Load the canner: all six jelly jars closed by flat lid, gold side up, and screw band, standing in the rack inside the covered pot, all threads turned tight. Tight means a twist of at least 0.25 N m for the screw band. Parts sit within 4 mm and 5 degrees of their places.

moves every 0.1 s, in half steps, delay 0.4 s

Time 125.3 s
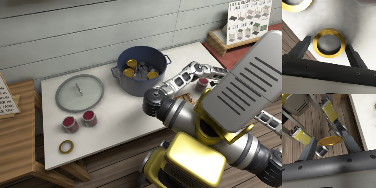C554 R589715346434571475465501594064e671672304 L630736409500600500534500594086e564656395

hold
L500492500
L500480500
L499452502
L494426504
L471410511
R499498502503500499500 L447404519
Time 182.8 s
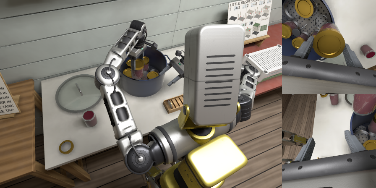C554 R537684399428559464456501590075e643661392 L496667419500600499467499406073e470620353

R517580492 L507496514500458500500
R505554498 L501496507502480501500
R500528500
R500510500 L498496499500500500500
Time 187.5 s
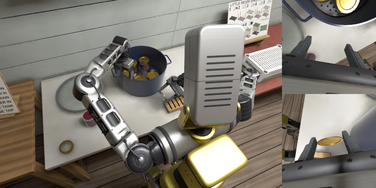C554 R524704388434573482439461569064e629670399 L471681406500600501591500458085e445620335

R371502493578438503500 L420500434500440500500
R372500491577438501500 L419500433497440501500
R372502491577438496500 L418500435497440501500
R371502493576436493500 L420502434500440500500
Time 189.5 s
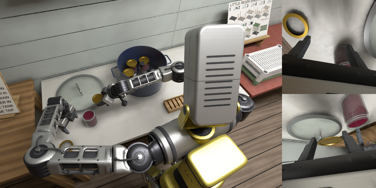C554 R442704383436575517475501403064e546653391 L404719351500600500525500597089e422641285

B500500511
B500500528
R499500497 L499500497 B500500544
B500500550
B500500545
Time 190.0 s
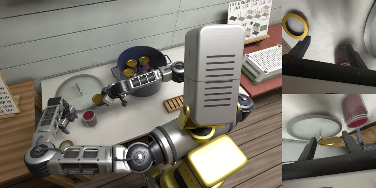C554 R442704383436575517475501403064e546653391 L404719351500600500525500597089e422641285

B500500530
hold
R501498503 L500500504
hold
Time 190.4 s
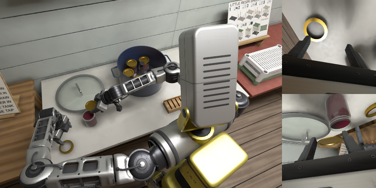C554 R432704367434575509488501401064e533653389 L399719331500600500512500599089e426641266

hold
hold
R498502499 L500506500
R497508501499500497500 L498514499
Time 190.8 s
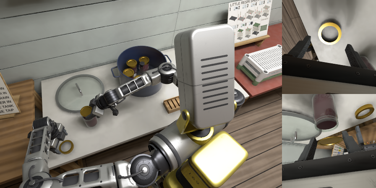C554 R429704364434575506491501400064e531653389 L398719326500600500509500600089e426641264

R496522500498502495500 L498534499
R496534500497502496500 L499554497
R497542501 L498564499
R500540500 L498562499
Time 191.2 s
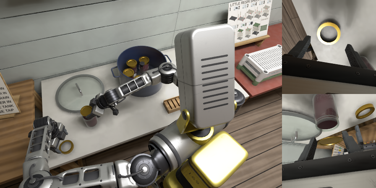C554 R429704364434575506491501400064e531653389 L398721326500600500509500600089e426641264

R501528498 L500542500
R500516500 L500522500
hold
hold
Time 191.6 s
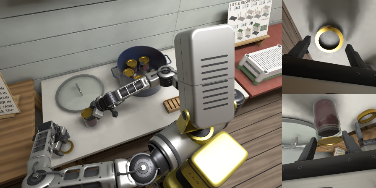C554 R429712364436576506490499400064e530656387 L397732326500600500509500600089e426644267

hold
L500500500500500500479
hold
hold
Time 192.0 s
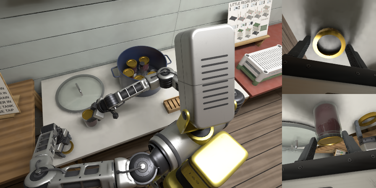C554 R429714364436576506490500400064e530658386 L397736326500600500509500600089e425646269

hold
L500500500500500500491
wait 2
R499500497500500500514
R501498498
hold
R498498504
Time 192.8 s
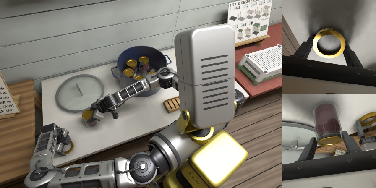C554 R429714364436576506490500400064e530658386 L397736326500600500509500600073e425646269

R499490502 L500496500
R500476500498500499500 L500488500
R503444504496502500500 L502466501
R506414505488506503500 L505442504500496500500
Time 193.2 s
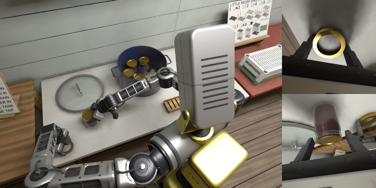C554 R429714364436576506490500400078e530658386 L397736326500600500509500600073e425646269

R518392513466520506500 L513420519500480500500
R529386522443534509500 L527408537500464500500e502466501
R539400534423542508500 L544408558500446500500
R547422537410548504518 L556418575498430499500
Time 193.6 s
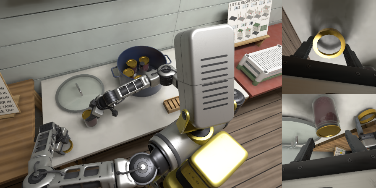C554 R429702364435576504488495401078e531652389 L398729326500600500508500600073e426644267

R548454538402548498500 L559442583498422499500
R548478538400544493500 L560466583500420500500
R548492538400542487500 L560486583502420501500e503478574
R549496536400538482500 L559496581501422498500e507480574
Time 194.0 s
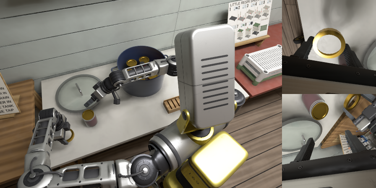C554 R436683369430571488466453419078e540650399 L405712336500600500476500597073e426639268

R551496537401532476500 L551500570501432498500
R550496539400528469500 L541502554500446500500
R550496539401524462500 L524500533502468501500
R551496537404518460500 L510500516502486501500
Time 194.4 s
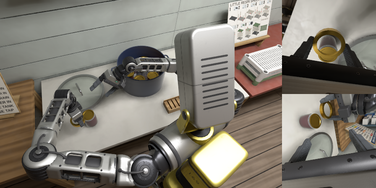C554 R448677378426555461442419497096e558664409 L420705356500600500421500561073e426632286

R547494533415514460500
R539494529427508464500
R526496519452504475500
R514498509475500486500
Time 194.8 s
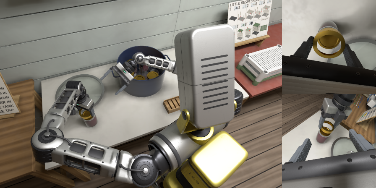C554 R458676386428539442431452553096e566671409 L426705364500600500408500539073e428631294

R505500503
R500500500498500499500
hold
R500500500
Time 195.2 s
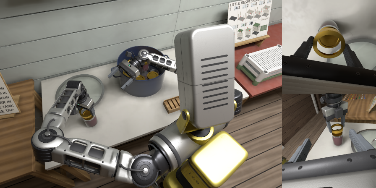C554 R466675391432525431428500570096e571675409 L426705364500600500407499538073e428631294

hold
L500506500
L500514500
L500530500
L502540501499500497500
L502534501
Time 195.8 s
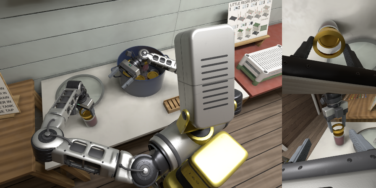C554 R466675392432524430428501570096e571675409 L426705364500600500407499538073e428632294

L500522500
hold
L500506500
hold
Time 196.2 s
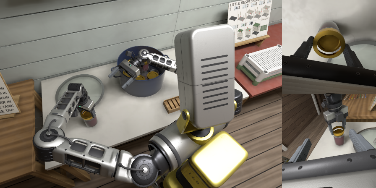C554 R466675392432524430428500570096e571675409 L426712364501600499407501538073e427635296

L500506500500500500500
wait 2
L499506502500508500500
L499506502500520500500
L499506502500546500500
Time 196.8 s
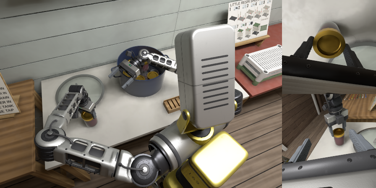C554 R466675391432524430428500570096e571675409 L426713364500600500407500538073e427635296

L500506500500572500500
L501506498500592500500
L501506498500602500500e500500500
L500506500500608500500
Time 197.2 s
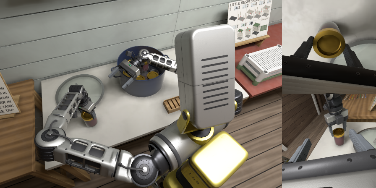C554 R466675391432524430428500570096e571675409 L426713364500600500415500553073e427636296

L500506500500608500500
L500506500500608500500
L500506500502608501500
L500506500502608501500
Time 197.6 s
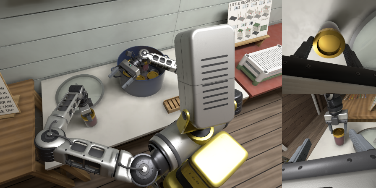C554 R466675392432524430428500570096e571675409 L426714364500600500463500593073e427636296

L500506500500608500500
L500506500501608498500e499504497
L500506500501608498500
L500506500500608500500
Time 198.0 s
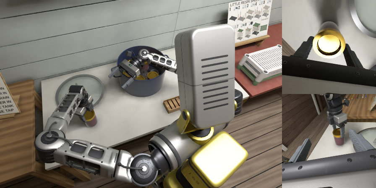C554 R466675392432524430428500570096e571675409 L426714364500600500551500586073e427638295

L500506500501610498500
L500504500501610498500
L500504500500608500500e500502500
L500504500500608500500
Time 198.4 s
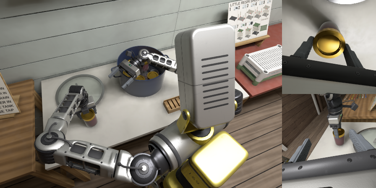C554 R466675392432524430428500570096e571675409 L426714364500600500594500533073e427639295

R500500500 L500504500501608498500
L500504500501608498500
L500504500500608500500
L502504501500608500500e501498503
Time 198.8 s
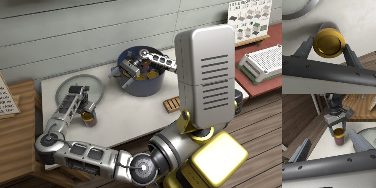C554 R466675392432524430428500570096e571675409 L426714364500600501584500445073e426640294

L502504501500608500500
L502504501500608500500
L500504500500608500500
L500504500500608500500
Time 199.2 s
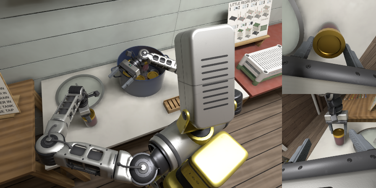C554 R466675391432524430428500570096e571675409 L426714364501600501519500402073e426641294

L501504498500606500500
L501504498500598500500e500500500
L501504498500586500500
L498504499500560500500
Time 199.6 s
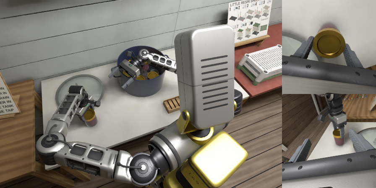C554 R466675391432524430428500570096e571675409 L426715364501600500442500419073e426642294

L498504499500532500500
L498504499500512500500
hold
hold
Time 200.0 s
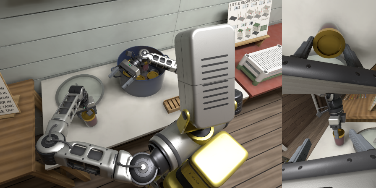C554 R466675392432524430428500570096e571675409 L426715364501600500406501467073e426642295

R490500493 L498494499
R477500483 L498478499
R457500469 L500440500
R446500459 L504402502502492501500
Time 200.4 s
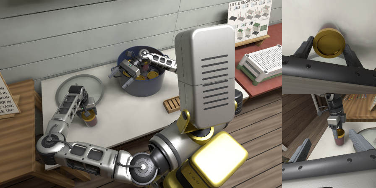C554 R466675391432524430428500570096e571675409 L426715364501600500404501472073e426642295

R455500464 L505376503502470501500e504448495
R474500479 L509368504500444500500e509440500
R490500493 L514368507500420500500e512444503
L519376507500402500500e514446507
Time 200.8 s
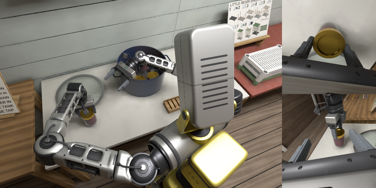C554 R458675385433524430428500569096e564675407 L426703364501600500405500470073e426638293

L520400505500394500500e515450509
L521430507500392500500e515458509
L519464507500390500500
L517486506499390502500
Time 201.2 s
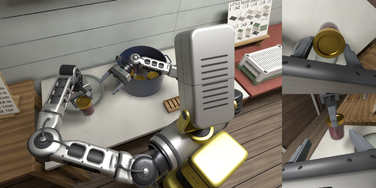C554 R454675383433524430428501570096e561674406 L429676365501600500436500423073e429626293

L520496505499392502500
L522496506500392500500
L519496507502392501500e508482502
L517498506502392501500e510478502
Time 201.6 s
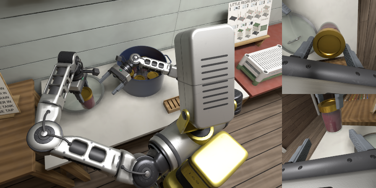C554 R454675383432524430428500570096e561674406 L433666367500600500513500401073e431620295

R497500496 L520498505500392500500e510480502
R490502489 L519496507500394500500e510482507
R471510471 L517496506500408500500e509484504
R454516452 L512496503500426500500e507486503
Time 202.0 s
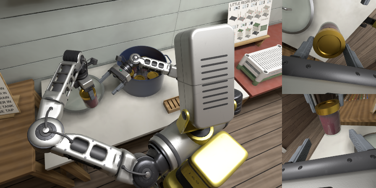C554 R454675383432524430428500570096e561674406 L437667368500600500581500441073e433616296

R445520439 L506498501500454500500
R444520441 L504496502502480501500
R460516459
R478508476500502500472 L500496500500498500500
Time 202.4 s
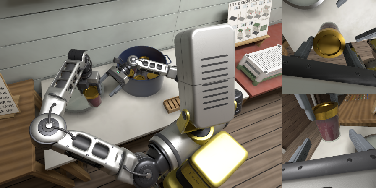C554 R448677377433524430428500570096e555675403 L441666369500600500600500507073e435613297

hold
R499500497
hold
hold
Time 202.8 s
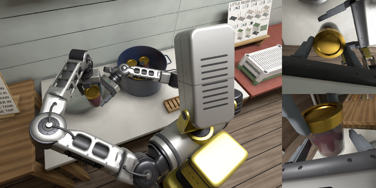C554 R439681367432524431429501570094e548675397 L441666369500600501599500516073e435612297

R500500500500500500496
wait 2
L501498498500508500500
L501498498500518500500
L501498498498542499500
L502496501498568499500
L502498501500588500500
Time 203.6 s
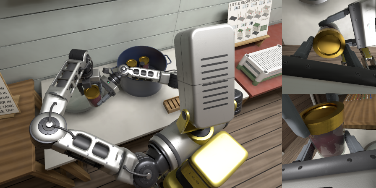C554 R439681367432524431429501570071e547675397 L441666369500600501599500516073e435612297

L501498498500598500500e496510500
L501498498500602500500
L501498498498604499500
R500500500500500500500 L500498500498604499500
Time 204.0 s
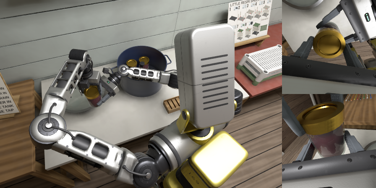C554 R439681367432524431429501570071e548675397 L441666369500600500597500477073e434615297

L500498500498604499500e497510501
L501498498500604500500
L501496498500602500500
L500496500498602499500
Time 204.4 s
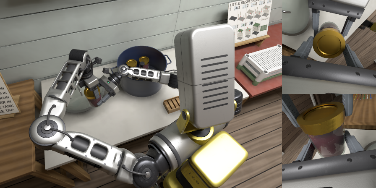C554 R439681367432524431429500570071e548676397 L441667369500600500553500415073e432618298

L502498501498602499500e498506504
L502498501498596499500
L501496498498586499500
L501496498500566500500
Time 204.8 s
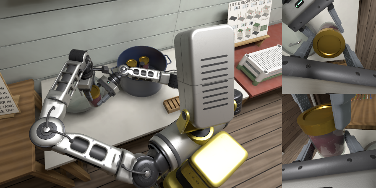C554 R439681367432524431429500570071e547676397 L441667369500600500479500402073e432621298

L503498499500550500500
R504498497 L502498501500536500500
L500498500500526500500
L500498500500520500500
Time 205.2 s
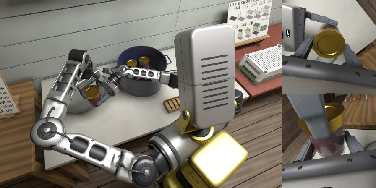C554 R438681367430524432430500572071e548676398 L441667369501600500423500436074e431622299

L503498499500520500504
hold
L503500499500508500500
hold
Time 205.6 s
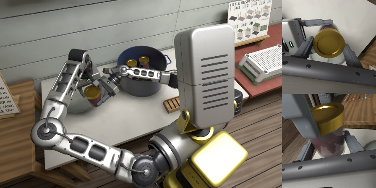C554 R439681367431525432430500572071e548676398 L441667369500600500412500453073e431623299

hold
L501498498
hold
hold
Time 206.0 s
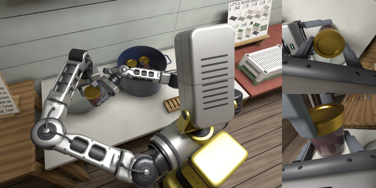C554 R439681367431524432430500572071e548676398 L441667369500600500409500459072e431623299

R503498499500496500524
R504498500
hold
R502500501
R507498508
R517494517
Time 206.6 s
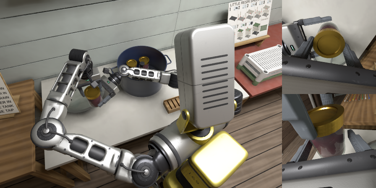C554 R439681367431524432430500571095e548676398 L441667369500600500408500461072e431623299

R534488536
R547484551 L499496502500496500500
R547484551 L495496506500482500500e505492504
R537486539 L489498515500464500500e507490510
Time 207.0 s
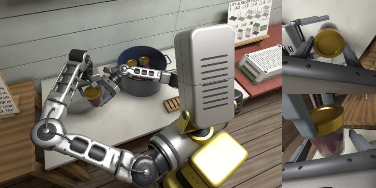C554 R440680368432524431429500570095e548675398 L441667369500600500408500461072e431623299

R523490522 L479496526500438500500e510490520
R509498509 L471496533499414502500
R502500501 L468496540501402503500
L467498542502396501500
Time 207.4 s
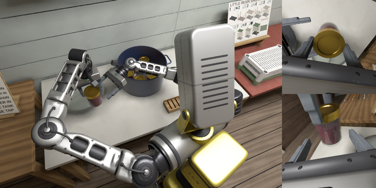C554 R449677378432524431429500570095e556675403 L440667370501600499412500452072e431623299

L467496542502394501500
R500500500 L465496541500396500500
L465498541500396500500
L466498539502396501500
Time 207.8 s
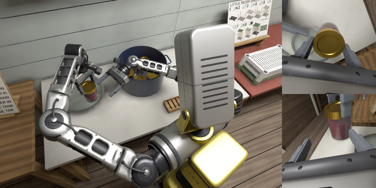C554 R451676380432524431429500570095e558675405 L434667378500600500459500409072e434621305

L470496537501404503500
L474496532499416502500
L483498523500444500500
L490496511502472501500
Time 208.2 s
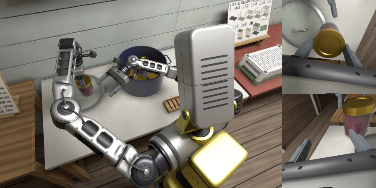C554 R451676380432524431429500570095e558675405 L425667388501600500546500411072e440622318

L496496503502488501500
hold
hold
B500500499
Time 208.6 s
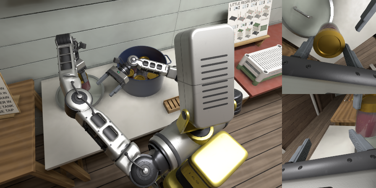C554 R451676380432524431429500570095e558675405 L421667393500600500580500440072e446624326

B500500494
B500500484
B500500472
L504496502 B500500461
R504500502 B500500452
